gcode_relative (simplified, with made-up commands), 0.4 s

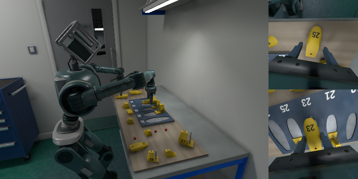R 514 55 92, -1 1 -100, 1 100 1, 48. L 342 362 63, 0 0 -100, 24 97 0, 70. Base. Camera 161 -929 579, 22 91 -35, 97 -24 -4

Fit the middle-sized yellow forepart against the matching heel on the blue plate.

T1 G91 G1 X0.2 Y-0.2 Z-40.1 A-0.4 B0.3 C0.0 S37.2
T2 G91 G1 X1.2 Y0.3 Z-19.3 A0.2 B-0.4 C0.0 S70.0
